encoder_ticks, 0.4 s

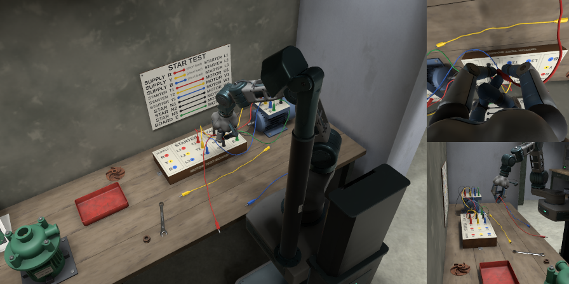R joints 60 -98 16 103 16 48 -14, 522 66 968, 28 -2 -96, 74 64 20, 0, tips 0 -18 158, 24 0 160, 0 -24 98, 2 0 146. Torso joints 571. Base. Camera -532 624 2006, 67 -32 -67, -49 -87 -7
2731,933,2231,3217,2228,2592,1883,0,0,-18,158,24,0,160,0,-24,98,2,0,146,571,0,0,2048

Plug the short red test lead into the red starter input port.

2699,906,2286,3111,2288,2594,2068,0,0,-18,158,6,2,152,0,-24,98,11,0,140,570,0,0,2048
